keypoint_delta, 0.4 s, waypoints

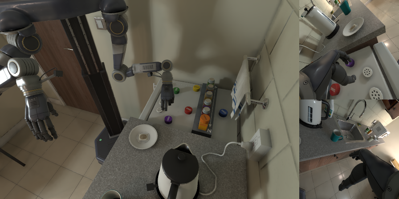R -415 489 371, 0 100 0, 32 0 -95, 96, tips 15 -12 123, 21 106 124, 4 106 125, -13 107 122, -28 104 102. L 43 712 656, 1 100 -1, 9 1 100, 47, tips 15 -16 124, 24 -78 125, 6 -78 125, -10 -41 66, -21 -39 59. Base. Camera 791, -5 71 71, 100 7 0

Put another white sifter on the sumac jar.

R499500500501500499501500499 L467532522496500498501501507t500500500i500500500m500500500r500501500l500501501 B500500500
